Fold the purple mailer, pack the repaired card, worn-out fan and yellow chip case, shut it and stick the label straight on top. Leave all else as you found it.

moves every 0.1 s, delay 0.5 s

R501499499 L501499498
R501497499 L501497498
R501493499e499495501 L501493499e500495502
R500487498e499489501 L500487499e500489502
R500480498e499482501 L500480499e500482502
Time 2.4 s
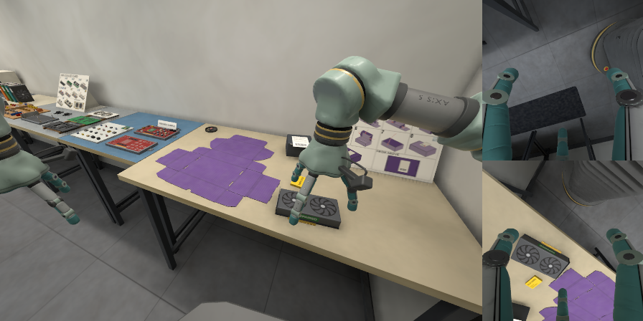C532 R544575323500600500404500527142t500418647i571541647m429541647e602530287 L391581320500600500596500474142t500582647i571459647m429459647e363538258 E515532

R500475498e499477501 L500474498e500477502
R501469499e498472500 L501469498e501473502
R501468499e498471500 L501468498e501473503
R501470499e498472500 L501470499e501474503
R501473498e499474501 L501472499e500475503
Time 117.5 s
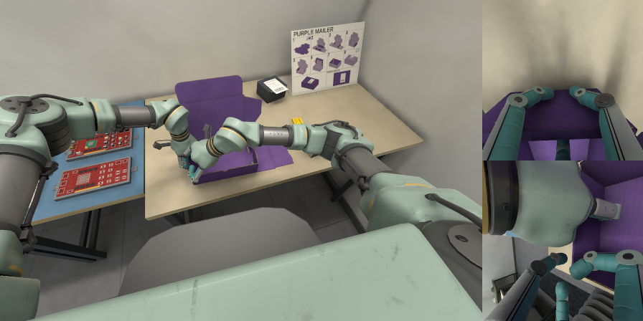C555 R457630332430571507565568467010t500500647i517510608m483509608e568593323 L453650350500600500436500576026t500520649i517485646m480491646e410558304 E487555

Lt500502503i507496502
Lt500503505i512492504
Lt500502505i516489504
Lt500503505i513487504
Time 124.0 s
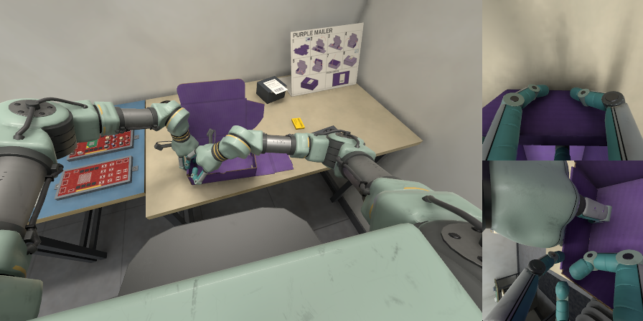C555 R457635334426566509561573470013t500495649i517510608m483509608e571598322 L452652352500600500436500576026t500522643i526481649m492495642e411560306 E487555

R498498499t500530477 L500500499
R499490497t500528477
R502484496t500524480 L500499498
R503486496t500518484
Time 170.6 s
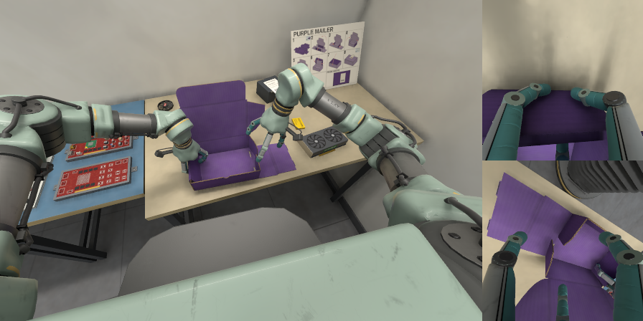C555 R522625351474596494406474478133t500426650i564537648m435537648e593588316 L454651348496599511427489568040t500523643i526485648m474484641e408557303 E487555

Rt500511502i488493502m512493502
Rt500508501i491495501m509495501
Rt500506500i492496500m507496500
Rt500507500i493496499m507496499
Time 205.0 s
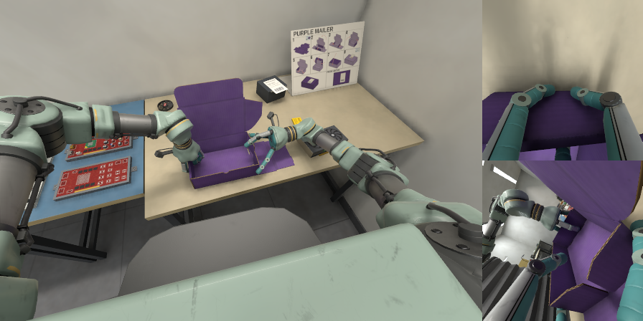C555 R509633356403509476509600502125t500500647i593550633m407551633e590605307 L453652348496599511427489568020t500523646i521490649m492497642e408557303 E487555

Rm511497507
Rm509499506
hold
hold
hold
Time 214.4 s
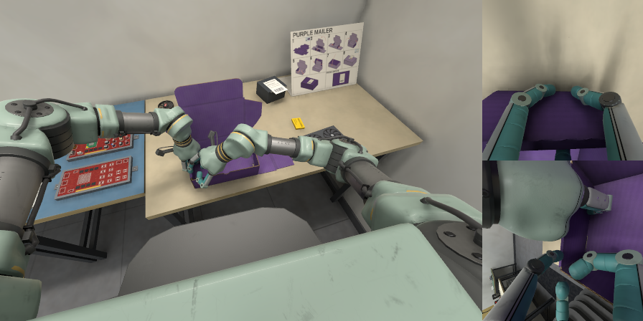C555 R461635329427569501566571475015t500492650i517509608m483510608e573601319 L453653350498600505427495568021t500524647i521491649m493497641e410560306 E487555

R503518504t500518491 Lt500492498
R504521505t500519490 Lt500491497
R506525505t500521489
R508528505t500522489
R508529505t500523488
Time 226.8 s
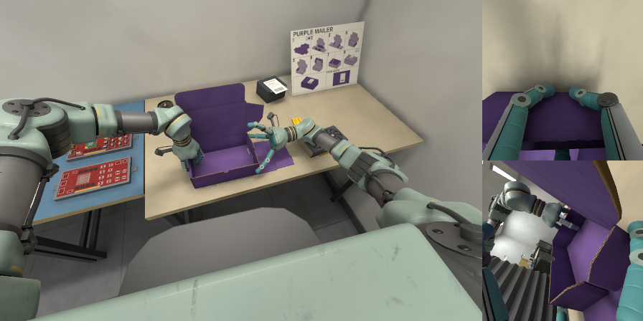C555 R510634356404510475509600503142t500396630i590550634m410550635e590604308 L453653349498600505427495568019t500520646i520489649m492495641e409559304 E487555

Lt500501500m507503496
Lt500497500
hold
hold
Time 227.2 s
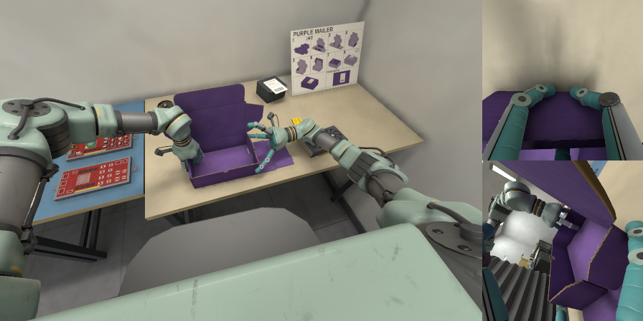C555 R509634356404510475509600503142t500396630i590548635m412547637e590604308 L453653349498600505427495568020t500523647i521490649m492496641e409559304 E487555

hold
Ri493499504m507500504 Lt500495499
Ri486495509m513496508 Lt500493499
Lt500491498
Ri486496509 Lt500490497
Ri487497508 Lt500490496
Lt500490496i493497499
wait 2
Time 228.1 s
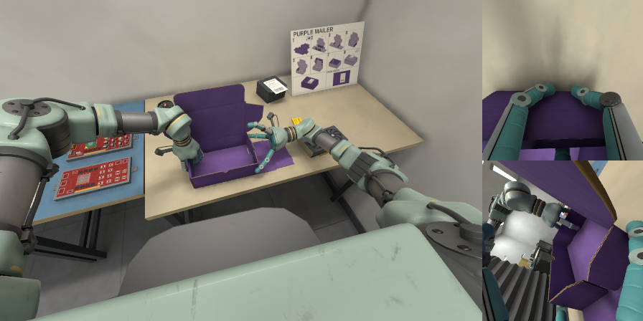C555 R509634356404509475509600503142t500396630i590548635m411548637e590604308 L453653349498600505427495568021t500524647i521490649m493496641e409559304 E487555

L502501498500500500500
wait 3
Lt500501500m514509489
Lt500502499
Lt500502499
Lt500499498
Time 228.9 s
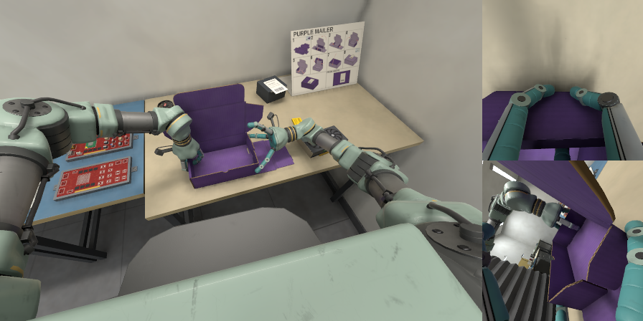C555 R510634356404510475509600503142t500396630i590548636m411547637e590604308 L453653349497600505427495568020t500522647i521489649m493495641e409559304 E487555

Lt500496498i492495499
Lt500493498m512506491
Lt500491499
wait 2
Lt500499499
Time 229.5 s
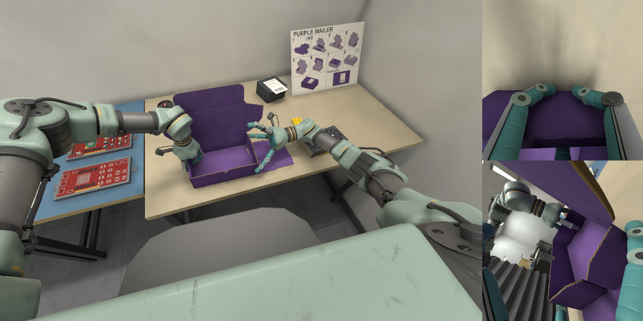C555 R509634356404509475509600503142t500396630i590548636m411547637e590604308 L453653349497600504427495568021t500525646i522491649m494497640e410559304 E487555

Lt500498499
Lt500497498
Lt500495498
Lt500494497
Lt500493497m514508488
Lt500492497
Lt500491497
Lt500490498
Lt500489498
Lm514509489
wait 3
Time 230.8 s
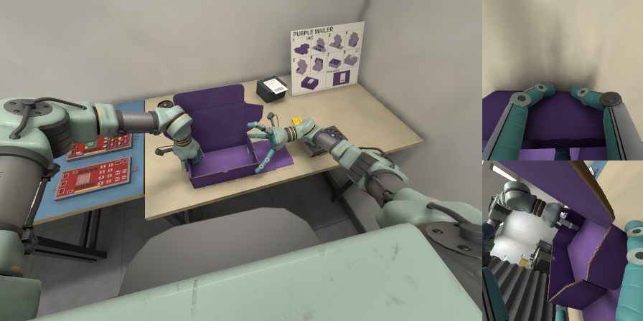C555 R510634356404510475509600503142t500396630i590548636m411547637e590604308 L453653349497600504427495568020t500523647i521490649m494496640e410559304 E487555

hold
L502502498
L502503498
L503504498
L503505498
hold
L503505498
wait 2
Ri509506492m490506491
Ri512508488m487508487
Ri512507487m487508486 L503505498
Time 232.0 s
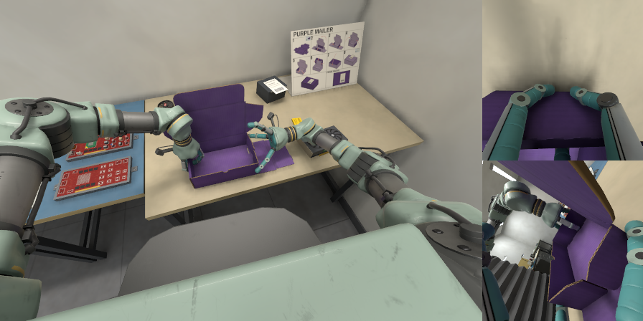C555 R510634356404510475509600503142t500396630i590548636m411547637e590604308 L453653350497600505427494568020t500522648i522489649m494495640e410559304 E487555

Rm493504492
Ri500501499m498503496
Ri501503498m499503498
Rm503501501
Ri502503496
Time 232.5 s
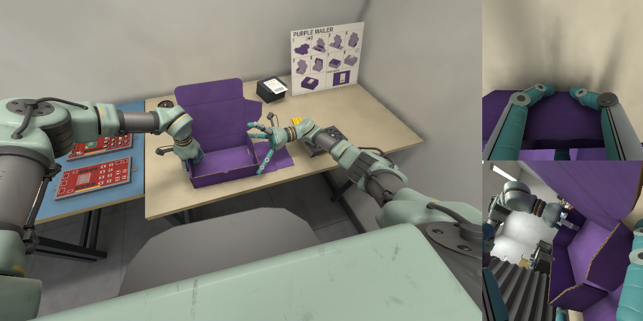C555 R509634356404509475509600503142t500396630i598554628m402553628e590604308 L453653350497600505427494568020t500522648i522490649m494495640e410559305 E487555

Ri501502498
hold
Rm498502498
Rm496504496
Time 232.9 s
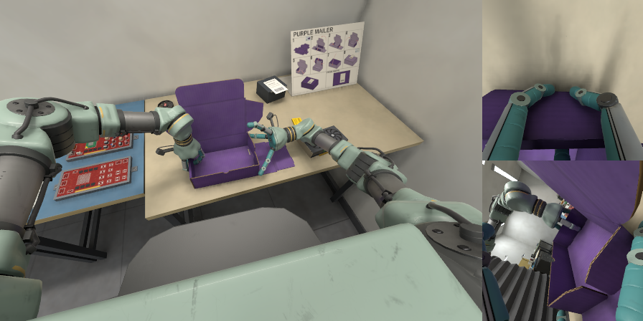C555 R509634356404509475508600502142t500396630i599555627m399556624e589604308 L453653350497600505427494568020t500522647i522490649m494495640e411559305 E487555

hold
Rm500501499
R511495500501500497500m501499501
R531489502502501492500m501499501
R544480501504502484500
R544472498506503474500
R532472494507503473500
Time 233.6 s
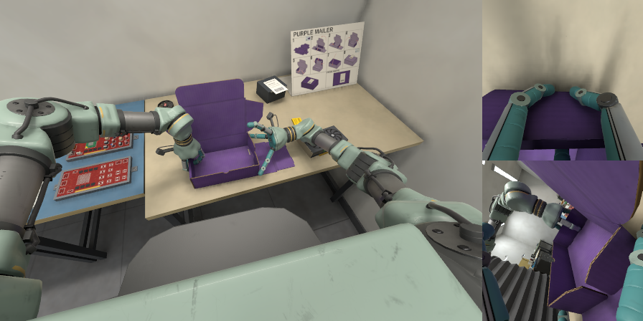C555 R509634356404509475508600502142t500396630i599557626m400558625e589604308 L454653350497600505427494568020t500522647i522490649m494495640e411559305 E487555

R518480495505502480500
hold
hold
hold
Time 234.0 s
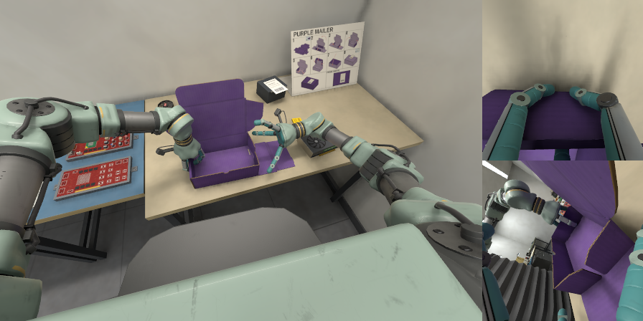C555 R519630357405520477519598505142t500396630i599557626m402557626e597600307 L454653350497600505427495568020t500522647i522489649m494495640e411559305 E487555

hold
Ri502501497m500500501
Rt500515512i492496508m507496507
Rt500547524i467483524m533480525
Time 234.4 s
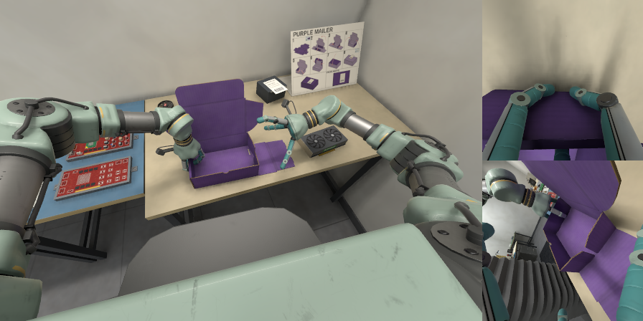C555 R525625356411541481540591509142t500396630i599557626m402557626e609589305 L453653350497600505427494568020t500521647i522490649m494495640e410559305 E487555

Rt500578523i439469529m556467530
Rt500598504i437468521m572458522
Rt500592480i450475508m554468509
Rt500560476i472485499
Rt500530482i487493499
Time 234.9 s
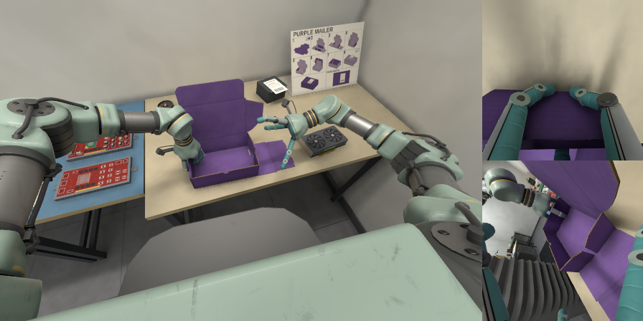C555 R525625356411541480540591509142t500398633i597556628m403556628e609589305 L453653350497600505427494568020t500521647i522490649m494495640e410559305 E487555

Rt500508494i492495497m506496497
Rt500495503i493494488m508496487
Rt500476514i496494468m507497469
Rt500471513i501496458m501501457
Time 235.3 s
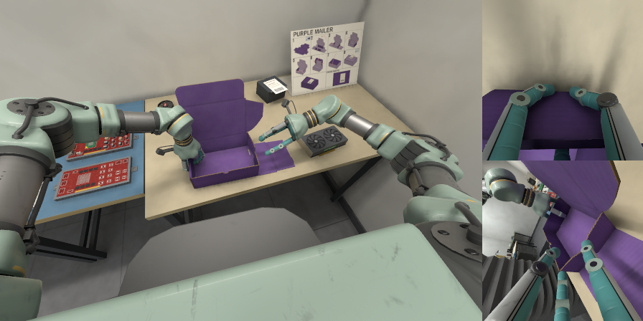C555 R525625356411541480540591509033t500502650i529521658m469518658e609589305 L453653350497600505427494568020t500521647i522490649m494495640e411559305 E487555

Rt500480508i508501464m494504466
Rt500485507i503503480
Rt500491504i503504494m497503495
Rt500496501i502502497m498501497
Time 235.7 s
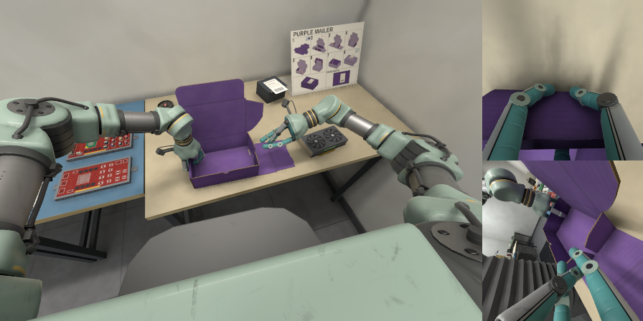C555 R525625356411541480540591509025t500529634i512511654m485508653e609589305 L453653350497600505427494568020t500521647i522490649m494495640e411559305 E487555

R497498498m499501498
R480497490498503496500
R458495480496506491500
R441493472494509488500i501500500
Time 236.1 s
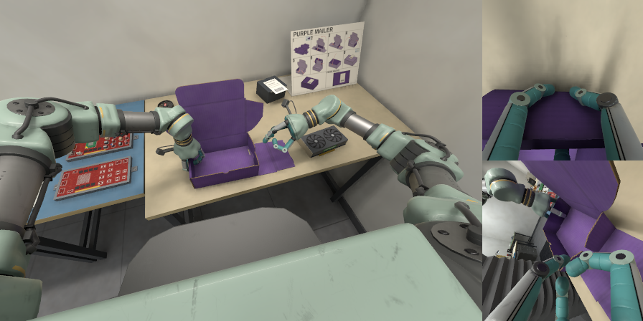C555 R525625356411541480540591509008t500504646i514507611m486508611e609589305 L453653350497600505427494568020t500521647i522490649m494495640e411559305 E487555

R433492469494511487500
R432493468494512487500
R432494468494512488500
R432497469494513489500
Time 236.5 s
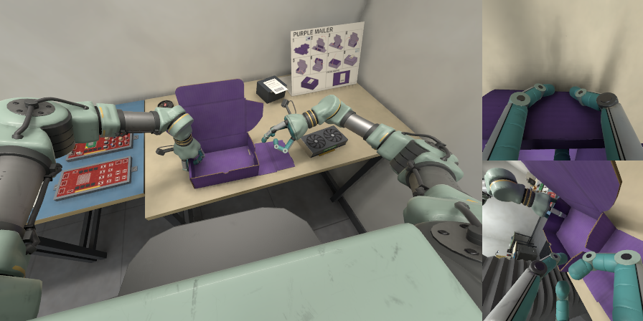C555 R524625355411542481541591508009t500500647i516509608m484509608e609589305 L453653350497600505427494568020t500521647i522490649m494495640e410559305 E487555

R432499469495514489500
R431502470495514489500
R432504471495514489500
R435512474496513491500
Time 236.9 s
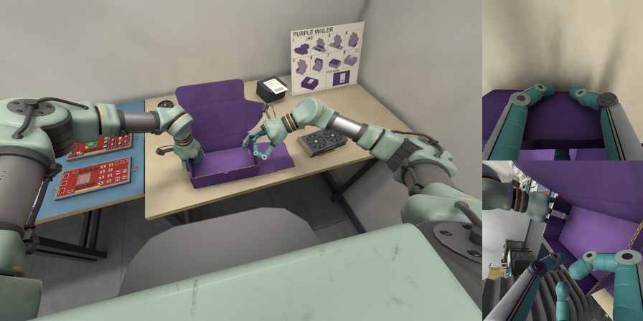C555 R504624346416553487554584497009t500500647i517509608m484510608e606589308 L453653350497600505427494568020t500521647i522490649m494495640e411559305 E487555

R441521477497511492500
R458523484499508495500
R477520491
R494515497
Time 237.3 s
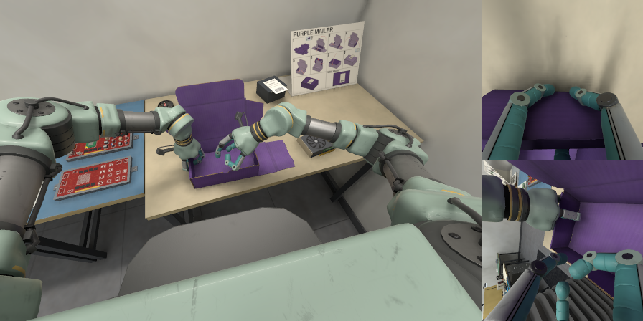C555 R481624337423563495563576484009t500500647i517509608m484510608e593590316 L454653350497600505427494568020t500521647i522490649m494495640e411559305 E487555

R502513499
R503509500
hold
hold
